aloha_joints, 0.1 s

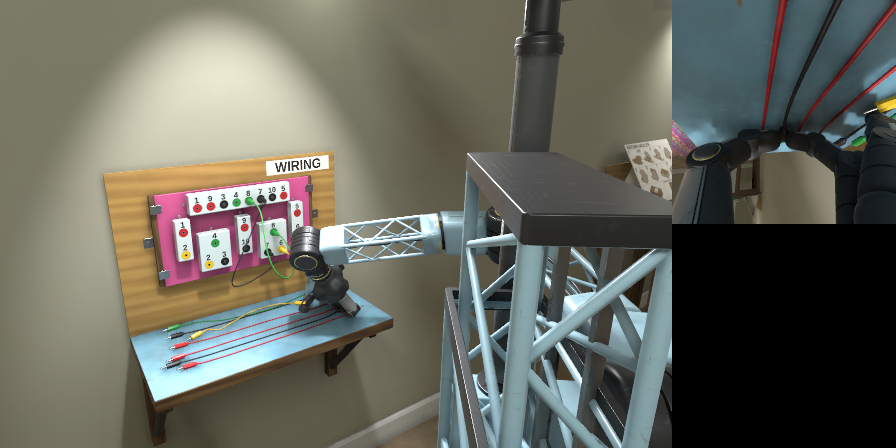R joints -91 82 82 91 -114 96 40, -401 677 750, 22 53 -82, -80 57 16, 4, tips 0 -16 158, 30 110 169, 0 12 161, -30 109 169. Torso joints 336. Base. Camera -245 -458 1342, -14 95 -29, 99 14 -1
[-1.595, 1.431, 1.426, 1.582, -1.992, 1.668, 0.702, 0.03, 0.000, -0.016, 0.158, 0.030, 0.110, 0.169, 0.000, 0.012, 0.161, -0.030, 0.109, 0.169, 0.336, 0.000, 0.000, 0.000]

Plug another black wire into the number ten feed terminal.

[-1.595, 1.428, 1.426, 1.583, -1.988, 1.669, 0.702, 0.00, 0.000, 0.001, 0.148, 0.030, 0.104, 0.173, 0.000, -0.014, 0.143, -0.030, 0.103, 0.173, 0.336, 0.000, 0.000, 0.000]
